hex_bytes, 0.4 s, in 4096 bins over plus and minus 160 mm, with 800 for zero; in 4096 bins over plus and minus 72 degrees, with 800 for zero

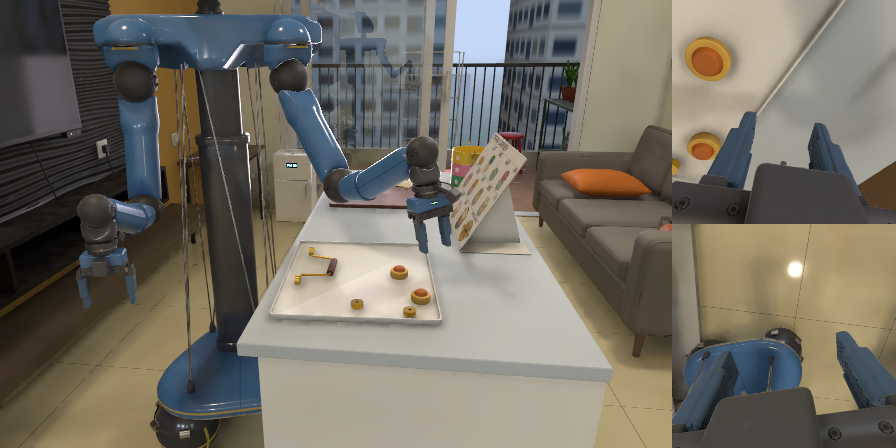R -551 573 1077, 1 100 -5, -98 0 -18, 94. L 233 449 1110, 18 98 -6, 93 -15 35, 51. Base. Camera 1361, 0 34 94, 100 1 0

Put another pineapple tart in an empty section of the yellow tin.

8008008008008008000004C54B28B08A787A871751800800800
